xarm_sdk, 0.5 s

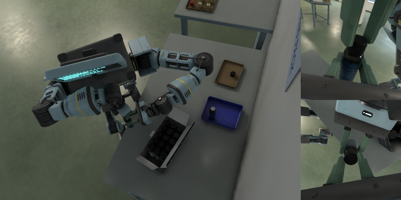R 398 54 1061, 0 1 -100, 90 43 0, 29. L 398 49 999, -9 -96 -27, -100 10 0, 36. Base. Camera 991 154 2136, -50 3 -86, 31 94 -14
right.set_servo_cartesian([398.4, 53.9, 1061.2, 179.8, -0.9, 115.6])
right.set_gripper_position(226)
left.set_servo_cartesian([398.1, 49.1, 999.3, -179.0, -74.5, -96.6])
left.set_gripper_position(275)
base.move(0.0, 0.0, 0.0)

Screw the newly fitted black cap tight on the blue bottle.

right.set_servo_cartesian([398.4, 54.1, 1060.8, 180.2, -0.6, 115.1])
right.set_gripper_position(206)
left.set_servo_cartesian([398.2, 49.2, 999.7, -177.6, -74.4, -97.5])
left.set_gripper_position(249)
base.move(-22.2, 28.0, 6.4)
